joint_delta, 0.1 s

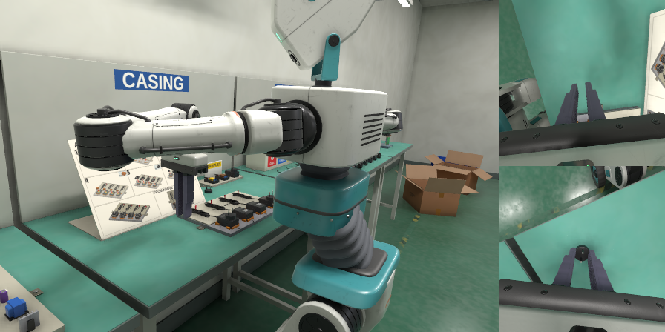R joints 104 101 -117 122 -99 80 -127, 292 -454 825, 0 0 -100, 50 86 0, 26. L joints 82 59 -81 131 -91 94 -18, 339 220 900, 0 0 -100, 100 0 0, 16. Torso joints 332. Base. Camera -264 782 1227, 56 -80 -23, -81 -58 5

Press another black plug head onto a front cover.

R500500500500500500500474 B500500500
